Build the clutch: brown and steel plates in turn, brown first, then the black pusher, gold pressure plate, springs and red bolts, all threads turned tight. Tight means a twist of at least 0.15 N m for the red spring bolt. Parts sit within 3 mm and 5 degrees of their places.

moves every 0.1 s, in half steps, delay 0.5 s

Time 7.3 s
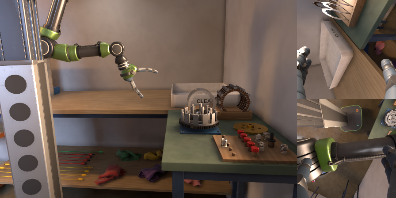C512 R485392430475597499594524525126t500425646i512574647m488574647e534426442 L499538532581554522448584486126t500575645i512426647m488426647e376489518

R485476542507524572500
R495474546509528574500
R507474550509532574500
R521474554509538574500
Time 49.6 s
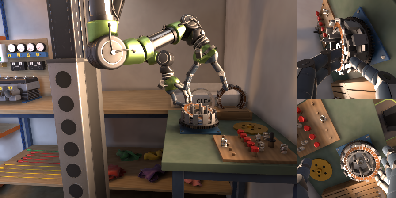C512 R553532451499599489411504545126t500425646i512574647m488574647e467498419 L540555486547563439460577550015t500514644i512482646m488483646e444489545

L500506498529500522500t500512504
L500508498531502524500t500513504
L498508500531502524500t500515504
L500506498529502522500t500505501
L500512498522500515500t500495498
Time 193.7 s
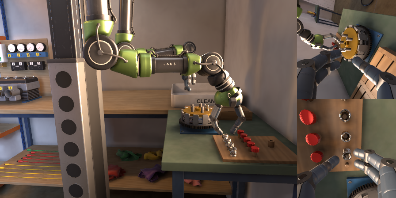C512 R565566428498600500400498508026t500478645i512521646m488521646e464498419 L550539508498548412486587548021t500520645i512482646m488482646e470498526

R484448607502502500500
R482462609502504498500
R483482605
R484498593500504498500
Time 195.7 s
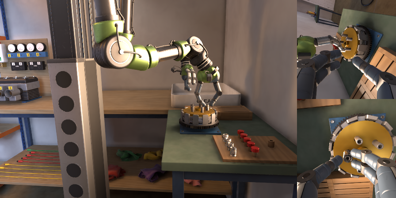C512 R561553470500600500401500512013t500485645i512515646m488515646e472498423 L550539508498548412486587548021t500520645i512482646m488482646e470498526

R498486498t500507497i500497498m500495498
R498472498i500496499m500494498
R498456498t500506498
R499454494i500496499m500493498
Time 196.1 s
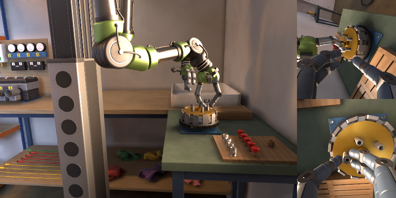C512 R560553470500600500401500512012t500485646i512513647m488514647e472498423 L550539508498548412486587548021t500520645i512482646m488482646e470498526

R508472467500500502500
R516500435
R522528404501500504500t500507498i500495498m500493497
R523544394502500504500
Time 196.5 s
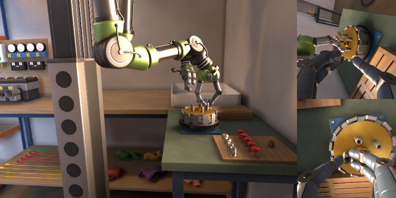C512 R560551470500600500401500512009t500487645i512513646m488514647e472498423 L550539508498548412486587548021t500520645i512482646m488482646e470498526

R518560391501500504500
R513572397501500504500t500507497m500492497
R510574408t500508497i500495498
R508568422i500494498
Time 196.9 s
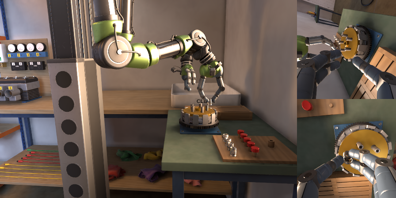C512 R562547463499600500401499512009t500487645i512513646m488514647e471498422 L550539508498548412486587548021t500520645i512482646m488482646e470498526

R503546449
Rm500491497
hold
hold
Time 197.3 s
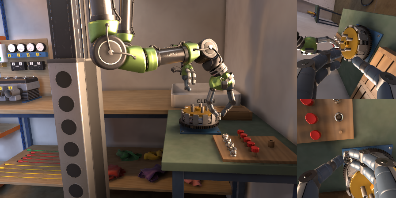C512 R566556447496600501401496512009t500487645i512513646m488514646e469498420 L550539508498548412486587548021t500520645i512482646m488482646e470498526

R498498500
hold
hold
R500502500
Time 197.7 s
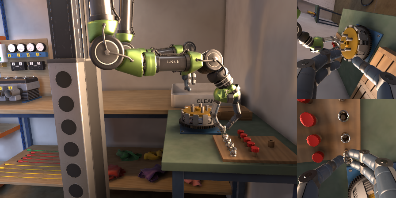C512 R567566436496600501401496512008t500487645i512512646m488514646e468498419 L550539508498548412486587548021t500520645i512482646m488482646e470498526

R502506502498500500500
R502512502
R500514500
R498518500
R498518498
hold
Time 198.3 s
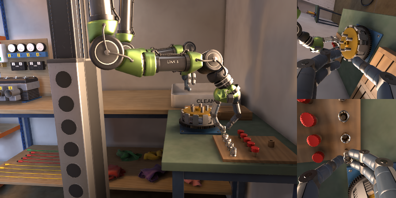C512 R567566436496600501401496512008t500487645i512512646m488513647e468498419 L550539508498548412486587548021t500520645i512482646m488482646e470498526

hold
R498500500
R498500500
hold
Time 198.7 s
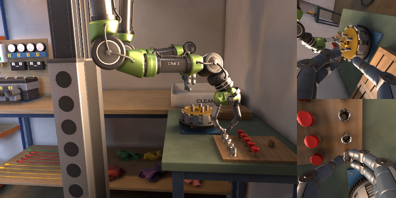C512 R567569437496600500401496512008t500487645i512512646m488513647e469498420 L550539508498548412486587548021t500520645i512482646m488482646e470498526

Rt500506498i500496499m500493498
R498500500t500502499i500499499m500498499
Rt500499500i500501500m500501500
R498498500t500498500i500502500m500502500
R500492500t500497500i500503500m500503500
R500476500t500496500i500504500m500504500
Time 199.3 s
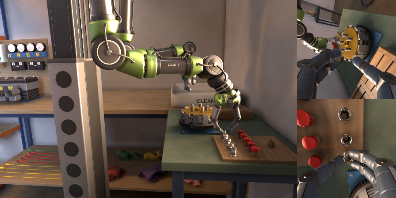C512 R567570436496600500401496512008t500487645i512512646m488513647e469498420 L550539508498548412486587548021t500520645i512482646m488482646e470498526

R496460502502500502500t500490500i500510500m500509500
R488444518502510504500
R479434537502520504500
R471424558501530504500
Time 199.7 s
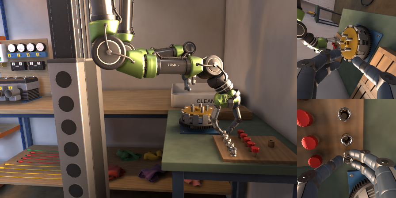C512 R567570437496600500401496512013t500485645i512514646m488516647e469498420 L550539508498548412486587548021t500520645i512482646m488482646e470498526

R467418571501534504500
R464420579501538504500
R461430586498538502500
R458452594498538498500
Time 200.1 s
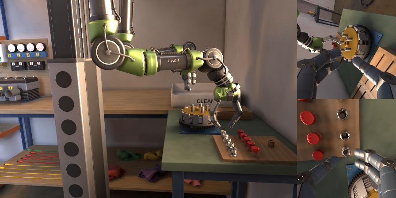C512 R566563438495600501401495515030t500476645i512523646m488523647e468498420 L550539508498548412486587548021t500520645i512482646m488482646e470498526

R456476598495538495500
R455508591495534493500
R461528576497528490500
R474530548
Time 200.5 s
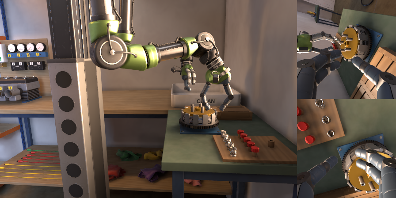C512 R561549451493600503407493535033t500475645i512524646m488525647e469498420 L550539508498548412486587548021t500520645i512482646m488482646e470498526

R487516522499506496500
R497504504
hold
hold
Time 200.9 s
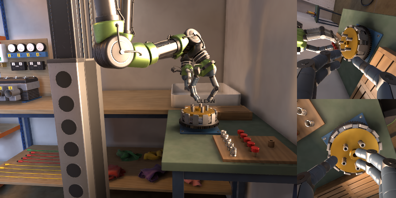C512 R554546467498600500416498555033t500475645i512524646m488525647e472498423 L550539508498548412486587548021t500520645i512482646m488482646e470498526

Rm500510499
Rm500514501
Rm500514501
Rm500514500
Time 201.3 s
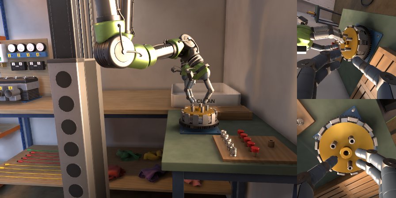C512 R552549471500600500419500558033t500475645i512524646m488525647e473498424 L550539508498548412486587548021t500520645i512482646m488482646e470498526

Rm500512499
Rm500509499
hold
hold
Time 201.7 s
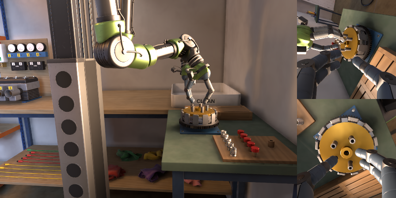C512 R552549471500600500419500558037t500475645i512524646m488535647e473498424 L550539508498548412486587548021t500520645i512482646m488482646e470498526

hold
R498502498m500501500
R498506498500502500500
R498510498
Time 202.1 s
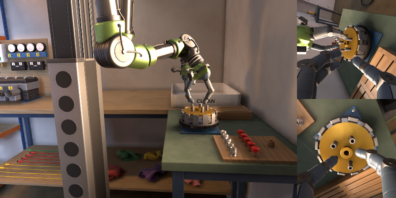C512 R552549471500600500419500558044t500475645i512524646m488547647e473498424 L550539508498548412486587548021t500520645i512482646m488482646e470498526

R498512500
R498514500
R498514500
R498514498
R498514498
R498514498
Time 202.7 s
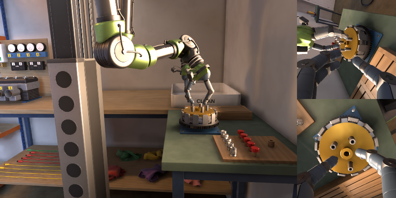C512 R552550471500600500419500559045t500475645i512524646m488549647e473498424 L550539508498548412486587548021t500520645i512482646m488482646e470498526

R498512500
R498512500
R498512500
R498512498
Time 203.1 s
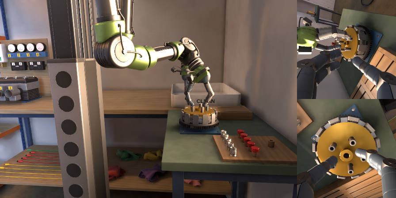C512 R552553471500600500419500559045t500475645i512524646m488549647e473498424 L550539508498548412486587548021t500520645i512482646m488482646e470498526

R498508498
R498498498
hold
hold
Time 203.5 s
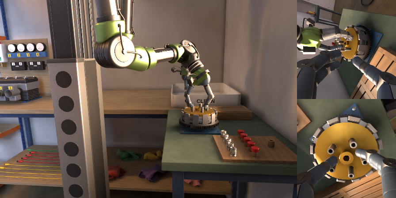C512 R552555471500600500419500559045t500475645i512524646m488549647e473498424 L550539508498548412486587548021t500520645i512482646m488482646e470498526

hold
hold
hold
Rt500501500i500498500
Rt500511501i500491500
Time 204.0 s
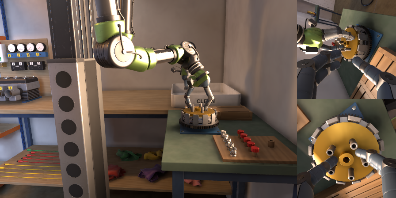C512 R552556471500600500419500559045t500475645i512524646m488549647e473498424 L550539508498548412486587548021t500520645i512482646m488482646e470498526

R500500500t500513499i500487497
Rt500513498i500487496
Rt500516496i500487495
Rt500517494i500486494
R496500501
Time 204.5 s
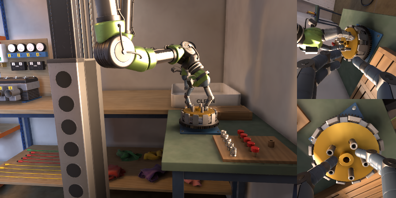C512 R552556471500600500419500559044t500476645i512524646m488549647e473498424 L550539508498548412486587548021t500520645i512482646m488482646e470498526

hold
hold
hold
hold
R496502502
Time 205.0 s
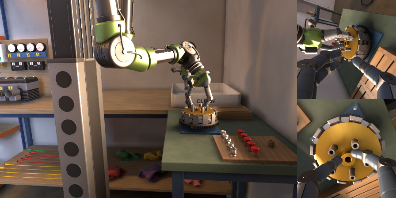C512 R552556471500600500419500559031t500484646i512517645m488549647e473498425 L550539508498548412486587548021t500520645i512482646m488482646e470498526

R498504500
hold
R496500502
R496496502
R496490502
R496486502
R496482502
R496482502
R496482502
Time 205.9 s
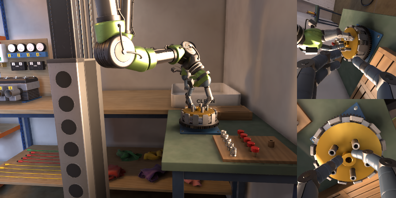C512 R552556471500600500419500559031t500485645i512517645m488549647e473498424 L550539508498548412486587548021t500520645i512482646m488482646e470498526

R498482502
R498484502
R498486500
R498486500
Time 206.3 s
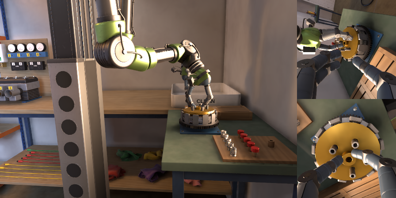C512 R552555471500600500419500559030t500486645i512517645m488549647e473498424 L550539508498548412486587548021t500520645i512482646m488482646e470498526

R498488500
hold
hold
R498500498
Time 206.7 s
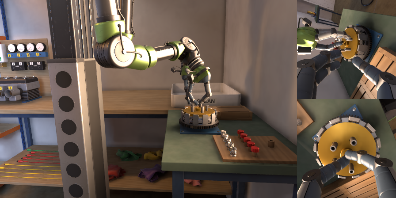C512 R552552471500600500419500559013t500497641i512506641m488549647e473498425 L550539508498548412486587548021t500520645i512482646m488482646e470498526

R498498500t500513493i500510505
Ri500514505
R498498500i500514505
Ri500515504
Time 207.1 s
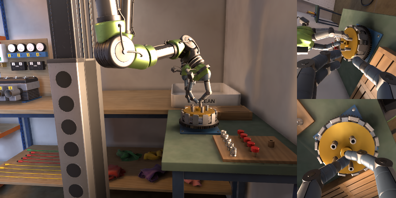C512 R552550471500600500419500559013t500497641i512506641m488549647e473498425 L550539508498548412486587548021t500520645i512482646m488482646e470498526

R498500498i500515503
Ri500514502
Ri500512500
Ri500511499
Ri500511499
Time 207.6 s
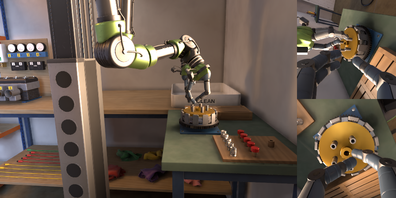C512 R552550471500600500419500559008t500509635i512519646m488549647e473498425 L550539508498548412486587548021t500520645i512482646m488482646e470498526

Ri500511499
Ri500509499
hold
hold
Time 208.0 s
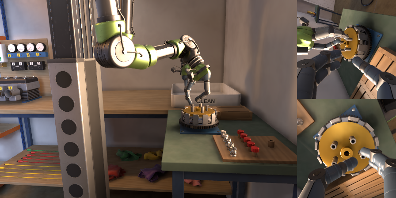C512 R552550471500600500419500559015t500510634i512535648m488549647e473498425 L550539508498548412486587548021t500520645i512482646m488482646e470498526

Ri500505500m500505500
Ri500507500m500507500
Rm500506500
hold
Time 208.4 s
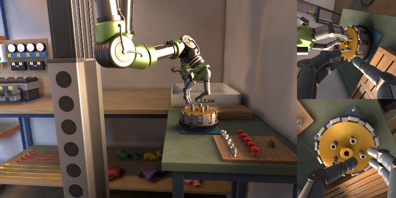C512 R552550471500600500419500559021t500510634i512547647m488549647e473498425 L550539508498548412486587548021t500520645i512482646m488482646e470498526

hold
hold
hold
hold
hold
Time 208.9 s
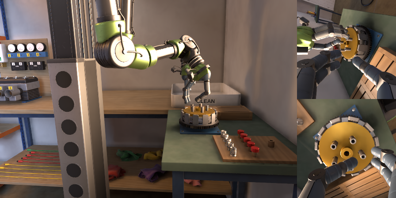C512 R552550471500600500419500559028t500510634i512555647m488555647e473498425 L550539508498548412486587548021t500520645i512482646m488482646e470498526

R505502493505504505500
R510506487512508513500
R519508479519512522500
R521512475521512525500
R523514475521512525500
R519516477519512522500
R512516482514510516500
R505516489
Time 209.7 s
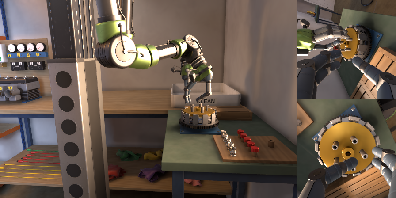C512 R553551471497600503421496561028t500510634i512555647m488556647e474498425 L550539508498548412486587548021t500520645i512482646m488482646e470498526

R501510496502502504500
hold
hold
R498500498
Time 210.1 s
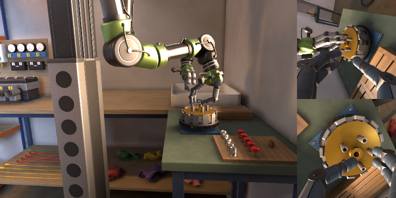C512 R557554467481597517428474565028t500510634i512555647m488556647e479497426 L550539508498548412486587548021t500520645i512482646m488482646e470498526

hold
hold
R498504498
R498508498
R498512498
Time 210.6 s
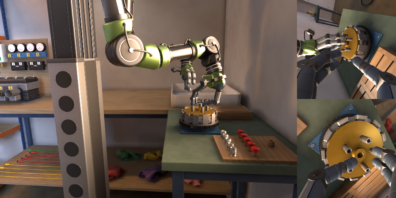C512 R558555466479596520430471565028t500510634i512555647m488556647e481497426 L550539508498548412486587548021t500520645i512482646m488482646e470498526

R498514500
R498514500
R498512500
R498512500
R496512501
R496510501
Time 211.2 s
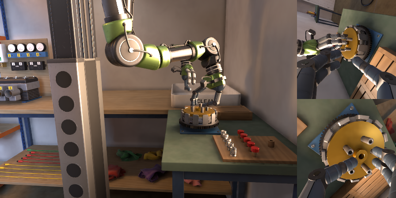C512 R558557466479596520430471565028t500510634i512555647m488556647e481497426 L550539508498548412486587548021t500520645i512482646m488482646e470498526

R496506501
hold
hold
Rt500499502
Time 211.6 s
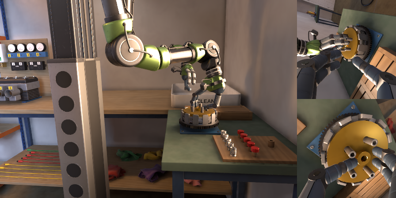C512 R558559466479596520430471565028t500510634i512555647m488556647e481497426 L550539508498548412486587548021t500520645i512482646m488482646e470498526

hold
Rt500498503
Rt500497503
R494502501t500496503
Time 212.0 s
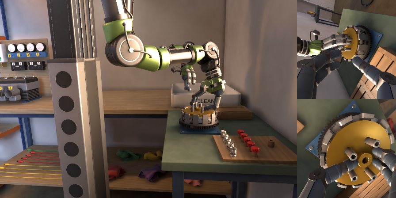C512 R557561466479596520430471565027t500511634i512555647m488556647e481497426 L550539508498548412486587548021t500520645i512482646m488482646e470498526

R494502503t500495503
Rt500494503
Rt500494503
Rt500494502
R496502501500500500500
Rt500496503m500502500
Rt500497503i500487500m500488500
Rt500499504i500485501m500483501
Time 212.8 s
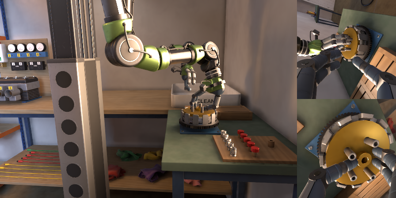C512 R557560466479596520430471565028t500510634i512555647m488555647e481497426 L550539508498548412486587548021t500520645i512482646m488482646e470498526

Rt500500504i500486500
Rt500501503i500486499
Rt500502501i500484499m500493500
Rt500502500i500483499
Rt500502498
hold
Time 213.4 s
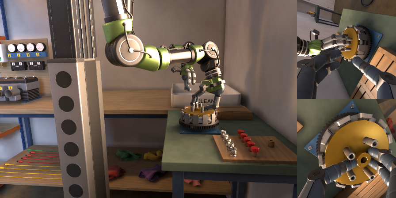C512 R557560466479596520430471565020t500509635i512546647m488546647e481497426 L550539508498548412486587548021t500520645i512482646m488482646e470498526

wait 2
R498504498
R498502498
R498500498
R498496498
R498492498
R498490498
R498486498
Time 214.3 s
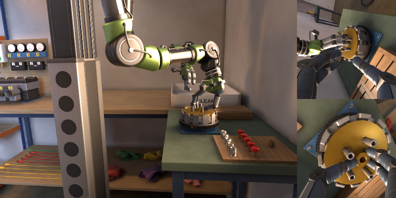C512 R557560467478595520430470565016t500510636i512542647m488544648e481497426 L550539508498548412486587548021t500520645i512482646m488482646e470498526

R500484498i500487499
Rt500503497
R500492498
hold
hold
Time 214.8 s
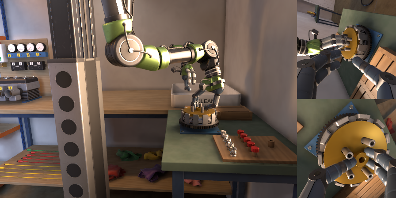C512 R557559467478596520430471565016t500508637i512540648m488543648e480497426 L550539508498548412486587548021t500520645i512482646m488482646e470498526

hold
hold
R498496498
R496494501
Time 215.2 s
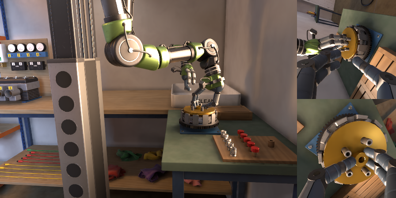C512 R557558467479596520430471565016t500508637i512540648m488542648e480497426 L550539508498548412486587548021t500520645i512482646m488482646e470498526

hold
R496490501
R498488500
R498486500
R498488500i500488499
R498490498t500503498
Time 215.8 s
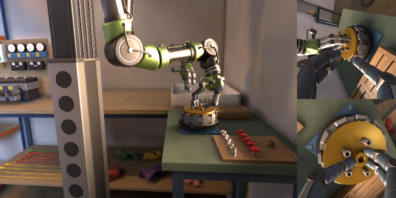C512 R556557467479596520430471566016t500507636i512539648m488542648e480497426 L550539508498548412486587548021t500520645i512482646m488482646e470498526

hold
R498496498i500488499
hold
hold
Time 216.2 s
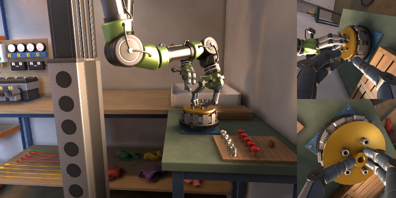C512 R556556467479596520430471565016t500507637i512539648m488541648e480497426 L550539508498548412486587548021t500520645i512482646m488482646e470498526

Rt500510492i500496498m500488498
Rt500511491i500498498
hold
Rt500508495i500494498
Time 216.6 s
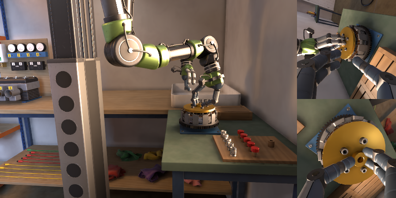C512 R556555467479596520430471565016t500506637i512538648m488541648e480497426 L550539508498548412486587548021t500520645i512482646m488482646e470498526

Rt500506496i500490498m500487498
Ri500487498
hold
hold
